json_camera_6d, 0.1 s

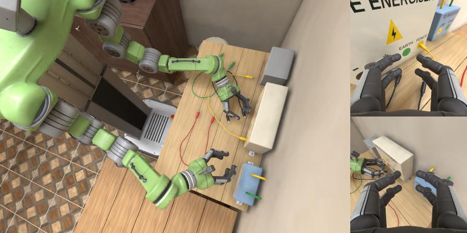R 175 159 699, 84 -21 50, 41 85 -33, 31, tips 18 -24 147, 18 24 146, -18 24 146, -18 -24 146. L 296 -14 919, 53 83 16, -84 54 2, 32, tips 18 24 147, 18 -24 147, -18 -23 146, -18 23 146. Base. Camera 1847, -20 -28 -94
{"right": {"position": [0.175, 0.159, 0.699], "rotation": [0.351, -0.484, -0.802, 0.409, 0.849, -0.334], "gripper": 0.031, "thumb": [0.018, -0.024, 0.147], "index": [0.018, 0.024, 0.146], "middle": [-0.018, 0.024, 0.146], "ring": [-0.018, -0.024, 0.146]}, "left": {"position": [0.296, -0.014, 0.919], "rotation": [0.068, 0.145, -0.987, -0.845, 0.535, 0.021], "gripper": 0.032, "thumb": [0.018, 0.024, 0.147], "index": [0.018, -0.024, 0.147], "middle": [-0.018, -0.023, 0.146], "ring": [-0.018, 0.023, 0.146]}, "base": [0.000, 0.000, 0.000]}

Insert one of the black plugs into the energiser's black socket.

{"right": {"position": [0.175, 0.159, 0.699], "rotation": [0.351, -0.484, -0.802, 0.409, 0.850, -0.334], "gripper": 0.032, "thumb": [0.018, -0.024, 0.147], "index": [0.018, 0.024, 0.146], "middle": [-0.018, 0.024, 0.146], "ring": [-0.018, -0.024, 0.146]}, "left": {"position": [0.304, -0.037, 0.929], "rotation": [-0.012, 0.175, -0.984, -0.918, 0.388, 0.080], "gripper": 0.032, "thumb": [0.018, 0.024, 0.147], "index": [0.018, -0.024, 0.147], "middle": [-0.018, -0.023, 0.146], "ring": [-0.018, 0.023, 0.146]}, "base": [0.000, 0.000, 0.000]}
